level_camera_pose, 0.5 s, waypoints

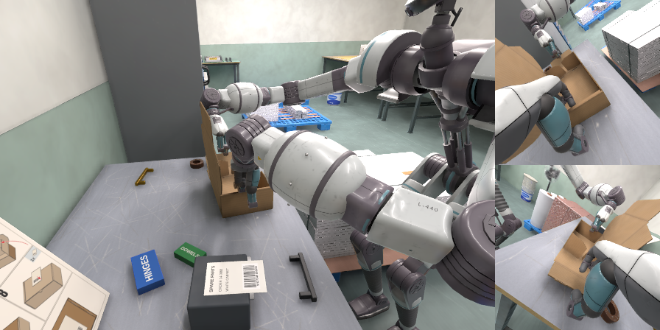R -110 459 1033, 4 99 -17, 26 -17 -95, 28, tips 24 25 133, 25 92 135, 9 54 93. L -9 438 656, 0 100 -8, 27 -8 -96, 28, tips 24 -24 133, 25 -92 135, 9 -54 92. Base. Camera 496, -1 44 90, 100 2 0
R472615508504599483526483405028t500500500i500500500m500500500 L498609414500600492527492404028t500500500i500500500m500500500 B500500500

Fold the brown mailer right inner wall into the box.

R482613492504598483526482405028m500500499 L498613414503599490527490404030t500501501i500501500m499496509
